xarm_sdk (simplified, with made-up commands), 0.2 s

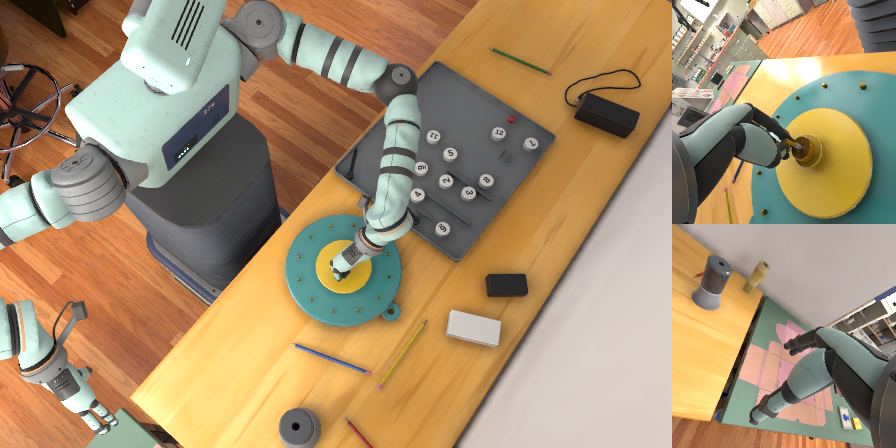R 361 -481 262, 1 0 -100, 94 -34 1, 81, tips 13 -10 103, 18 89 104, 3 90 105. L 510 -1 59, 0 0 -100, 27 96 0, 0, tips 12 -45 98, 17 -47 105, 3 -36 99. Base. Camera 718 -311 1198, -23 31 -92, 79 61 1
right.set_servo_cartesian([361.0, -481.5, 262.2, 179.7, -0.3, 70.3])
right.set_gripper_position(850)
right.move_thumb(12.6, -10.4, 103.3)
right.move_index(17.8, 89.0, 104.3)
right.move_middle(3.4, 89.6, 105.3)
left.set_servo_cartesian([510.4, -1.4, 59.5, -179.8, 0.2, 164.2])
left.set_gripper_position(0)
left.move_thumb(11.7, -45.4, 97.6)
left.move_index(16.7, -46.5, 104.7)
left.move_middle(3.4, -36.0, 99.3)
base.move(0.0, 0.0, 0.0)

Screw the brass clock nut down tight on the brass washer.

right.set_servo_cartesian([361.0, -481.7, 262.2, 179.7, -0.3, 70.3])
left.set_servo_cartesian([510.7, 0.1, 58.6, -180.2, 0.2, 164.2])
left.set_gripper_position(179)
left.move_thumb(12.7, -21.4, 104.6)
left.move_index(18.8, -56.5, 105.7)
left.move_middle(4.4, -55.0, 105.3)
base.move(0.0, -0.1, 0.0)
